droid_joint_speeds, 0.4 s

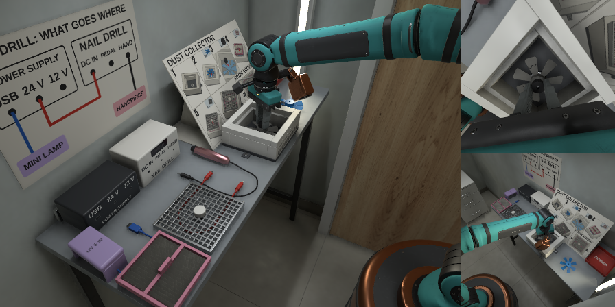R joints 24 8 101 0 71 112, 668 -274 57, 0 0 -100, 69 -72 0, 23. Camera 564 585 621, 18 -76 -63, -97 -23 -1

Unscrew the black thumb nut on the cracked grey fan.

[0.00, 0.00, -0.01, 0.00, 0.01, -2.09, 1.00]
